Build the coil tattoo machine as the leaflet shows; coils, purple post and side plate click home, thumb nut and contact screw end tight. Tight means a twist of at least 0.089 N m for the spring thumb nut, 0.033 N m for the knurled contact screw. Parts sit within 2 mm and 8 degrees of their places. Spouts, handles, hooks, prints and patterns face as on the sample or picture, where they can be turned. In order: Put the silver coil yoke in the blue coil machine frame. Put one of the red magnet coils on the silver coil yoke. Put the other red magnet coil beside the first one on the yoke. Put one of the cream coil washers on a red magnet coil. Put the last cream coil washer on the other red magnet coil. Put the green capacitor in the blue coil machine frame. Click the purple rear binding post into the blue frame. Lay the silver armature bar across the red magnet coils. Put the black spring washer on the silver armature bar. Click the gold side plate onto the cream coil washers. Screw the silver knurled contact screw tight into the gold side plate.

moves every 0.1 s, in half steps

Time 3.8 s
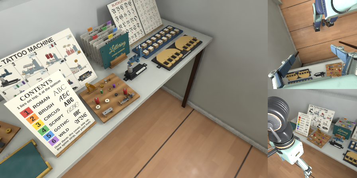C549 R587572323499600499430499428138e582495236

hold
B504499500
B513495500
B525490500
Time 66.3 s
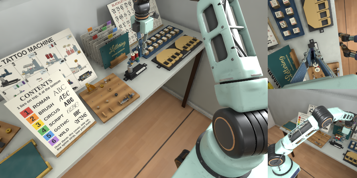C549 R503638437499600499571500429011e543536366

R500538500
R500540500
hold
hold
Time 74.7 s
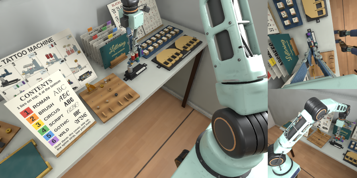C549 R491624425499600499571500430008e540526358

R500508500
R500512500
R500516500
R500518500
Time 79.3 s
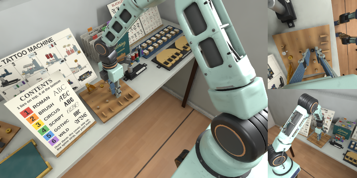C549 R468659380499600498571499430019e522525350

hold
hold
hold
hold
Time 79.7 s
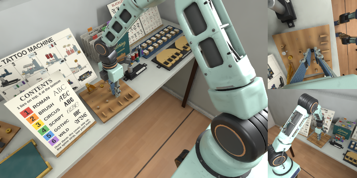C549 R468659380499600498571499430015e522525350

hold
R500484500
R501466502
R507444510
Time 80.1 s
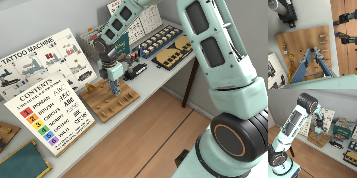C549 R468655381499600498571499430015e523523349

R513428523
R525422541
R534428556
R539438567
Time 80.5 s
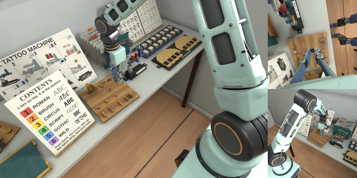C549 R473639389499600499572500430015e531518346

R544444574
R546450578
R548456581
R548462581
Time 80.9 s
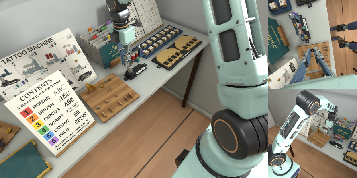C549 R483628406499600498572499430015e538518349

R549468583
R549472583502502499500
R548478581
R543486572502500499500
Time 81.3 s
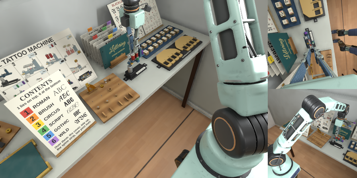C549 R494621424499600498571499430015e542523356

R535496561
R522506541
R513510523
R507508510
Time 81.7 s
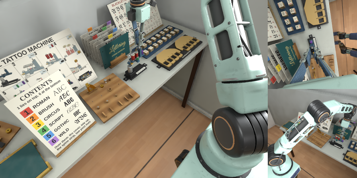C549 R499622433499600498571499430015e543528361

hold
hold
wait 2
R500502500
R500504500
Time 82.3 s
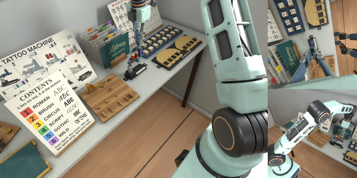C549 R500622434499600499571500430015e543529361

R500506500
R500508500
R500510500
R500512500
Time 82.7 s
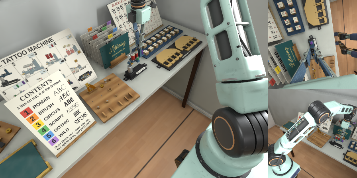C549 R500624434499600499571500430015e543529361

R500512500e507508507
R500512500e506506506
R500508500
hold
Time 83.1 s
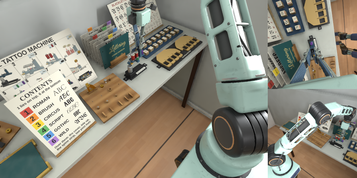C549 R500626434499600499571500430015e543530362

hold
hold
R500500500500500500510
R500500500500500500509
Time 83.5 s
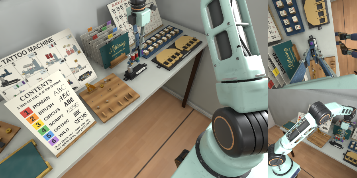C549 R500626434499600499571500430017e543530362

hold
hold
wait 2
R500484500
R499468498
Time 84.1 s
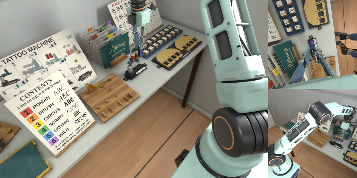C549 R499625434499600499571500430024e543530362

R491458494500496500500
R478460485500494500500
R455482467500490500500
R432506451500488500503
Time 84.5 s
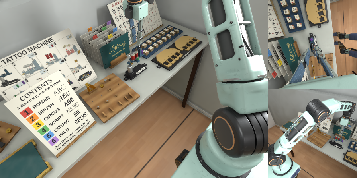C549 R495618430499600499574500433024e542527359

R422526446500488500500
R423536448500488500500
R428544449500488500500
R428546449498488501500
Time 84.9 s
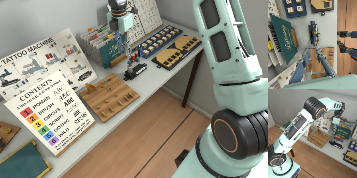C549 R478625418500600499580500440027e534527357

R428550449498488501500
R431552452500488500500
R433554453500488500500
R434556454500488500500
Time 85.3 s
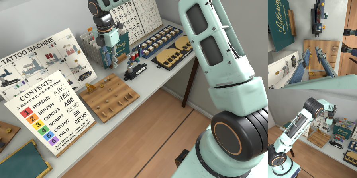C549 R463637407500600498585499448027e525531357

R438560457501488502500
R443562461501488502500
R455556467500490500500
R466552477500492500500
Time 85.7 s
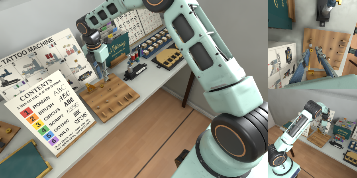C549 R451650399501600498590499456027e516538357

R480540487501494502500
R490528492499496503500
R498514497
hold
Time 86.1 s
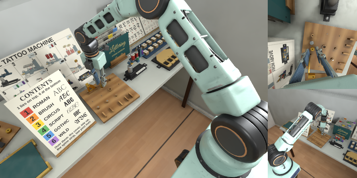C549 R448656397500600498591499458027e513542358

hold
hold
R501510502
R501518502
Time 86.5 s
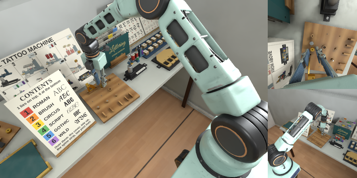C549 R448658397500600498591500458027e513542359

R500520500
R500516500
R500508500
hold
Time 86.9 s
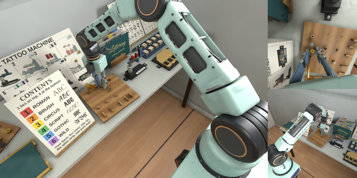C549 R448660397499600498591500458027e513544359

R500500500500498500473
hold
hold
hold
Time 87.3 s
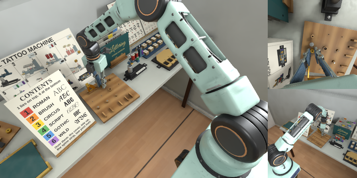C549 R448660397499600498591500459017e513544359

hold
hold
hold
hold
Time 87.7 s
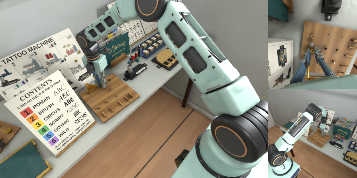C549 R448660397499600498591500459016e513544359

R500482500500498500500
R500460500500494500500
R505434504500486500500
R513420508500476500500
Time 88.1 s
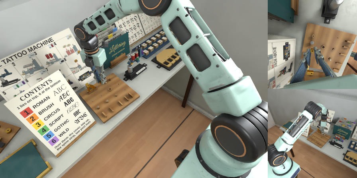C549 R449650397499600498594500467016e515540358

R531414522499470498500
R552420535499468498500
R564430547500468500500
R573440553500468500500
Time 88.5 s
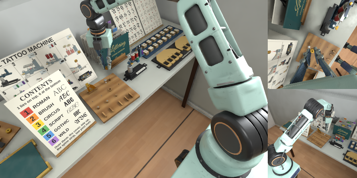C549 R458635404499600499599500487016e525532358

R578450554499468498500
R580456557499468498500
R583462558500468500500
R583468558500468500500
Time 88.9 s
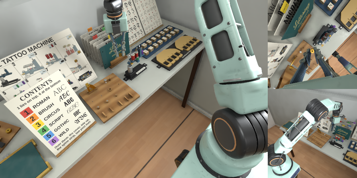C549 R478624418499600498599501515016e537529360

R585474561500468500500
R582480559500468500500
R574488552502472499500
R562496543501478497500e533516517
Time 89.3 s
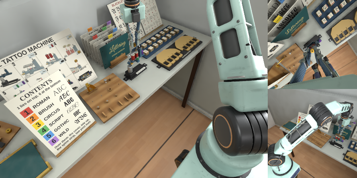C549 R495620430499600499593501536016e547530362

R541506530499484498500
R524514518500488500500
R509510506
hold
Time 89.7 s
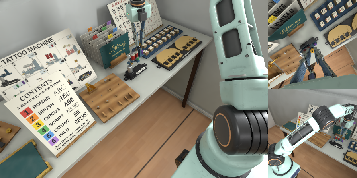C549 R500622433500600498590501543016e551533365

hold
R500502500
R500504500
R500506500
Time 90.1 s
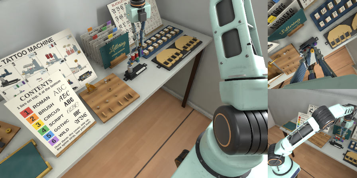C549 R500622434500600498590501543016e550532365

R500508500
R500510500
R501512502
R500508500
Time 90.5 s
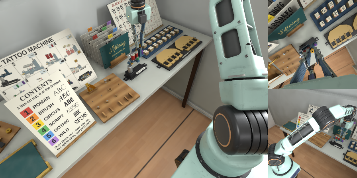C549 R500624434500600498590501543016e551533366

R500504500
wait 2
R500502500500544500500
R500502500500588500500
R500500500500606500500
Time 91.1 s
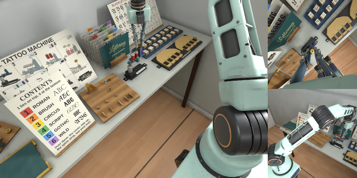C549 R500624434499600498599501511016e549532365

R500500500500606500500
R500500500500608500500
R500500500500608500500
R500500500500608500500
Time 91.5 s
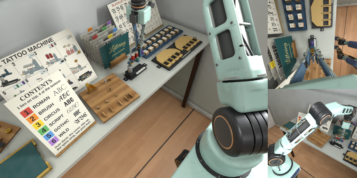C549 R500624434499600499577500436016e544530362

R500500500500606500500
R500500500500606500500
R500500500500608500500
R500500500500608500500
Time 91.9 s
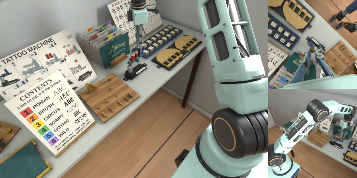C549 R500625434499600499507499400016e539528360

R500500500500606500500
R500500500500606500500
R500500500500608500500
R500500500500608500500
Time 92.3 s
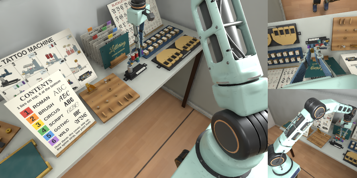C549 R500625434499600499432499426016e534527357

R500500500500606500500
R500500500500606500500
R500500500500606500500
R500500500500608500500
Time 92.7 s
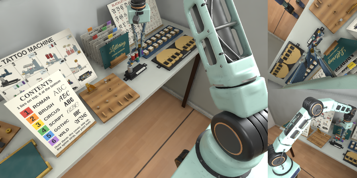C549 R500625434499600500400499498016e529527355

R500500500500608500500
R500500500500608500500
R500500500500608500500
R500500500500606500500
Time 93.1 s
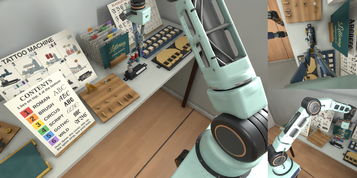C549 R499625434500600499423500564016e524528353

R500500500500606500500
R500500500500606500500
R500500500502608499500
R500500500502606499500e484506494
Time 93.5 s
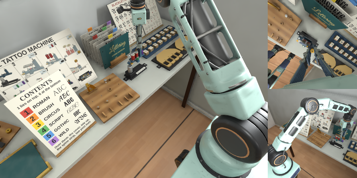C549 R499625434500600499503501600016e519529352

R500500500500608500500
R500500500500606500500
R500500500502606499500
R500500500502606499500
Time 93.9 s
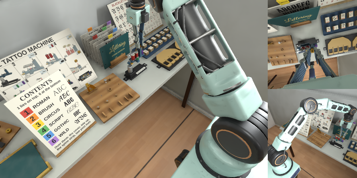C549 R499625434500600499574501567016e515531351

R500500500502600499500
R500500500502564499500
R500500500500522500510
R500500500500504500508
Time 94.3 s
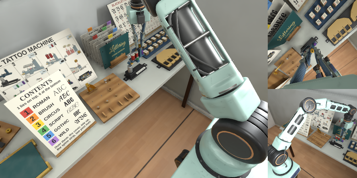C549 R499625434499600499597501525016e512533350

hold
R500500500
hold
hold
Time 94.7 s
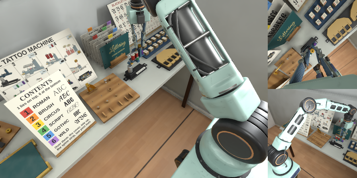C549 R499625434500600499597501525024e512533350

R500500500500454500500
R500500500500410500500
R503500501500394500500
R500500500500394500500
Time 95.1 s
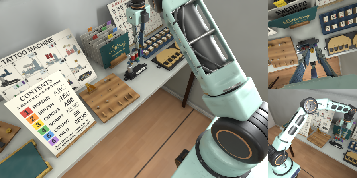C549 R500625434500600499564501577024e515531351

R500498500500394500500
R500500500500394500500
R500500500500394500500
R500500500500394500500
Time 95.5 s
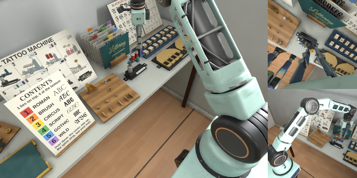C549 R499625434500600499489501599024e520529352

R502500499500394500500
R500500500500394500500
R500500500500394500500
R500498500500394500500
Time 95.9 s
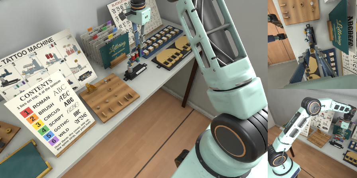C549 R500625434500600500421500561024e525528354

R500498500500394500500
R500500500500394500500
R500502500500392500500
R500500500500394500500
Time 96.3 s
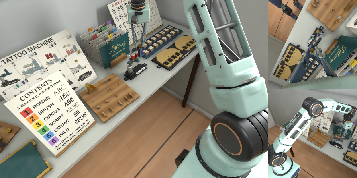C549 R500625434499600500401499485024e530527355

R500500500500396500500
R500500500500394500500
R500500500500394500500
R500500500500394500500
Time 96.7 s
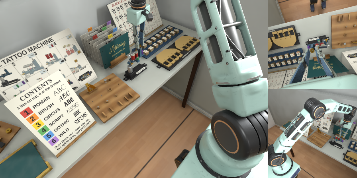C549 R500624434499600499441499419024e535527357

R500500500499394498500
R501500502499394498500
R500500500500394500500
R500500500501394502500
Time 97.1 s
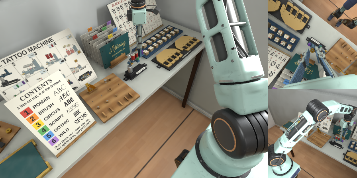C549 R500624434499600499518499402024e539528360

R500500500500394500500
R500502500500394500500
R500502500500394500500
R500500500500402500500
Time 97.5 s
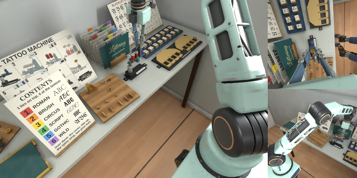C549 R500625434499600498583500444024e544530362

R500500500500438500500
R500500500
hold
R500500500500500500476
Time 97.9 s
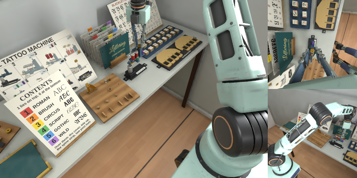C549 R500624434499600498591500459024e545531363

hold
hold
hold
hold
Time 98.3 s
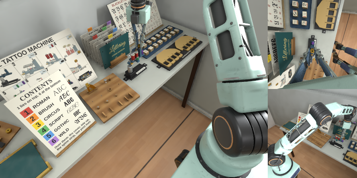C549 R500625434499600498592500460016e545531363

hold
hold
hold
R500500500500544500500e499498498
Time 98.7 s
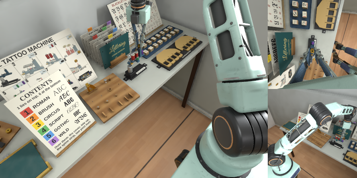C549 R500625434499600498590500456016e545531363

R500500500500588500500
R500500500500604500500
R500500500500606500500
R500500500500606500500
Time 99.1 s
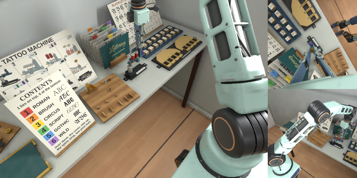C549 R500625434499600498533499405016e542529361

R500500500500606500500
R500500500500606500500
R500500500500606500500
R500500500500606500500
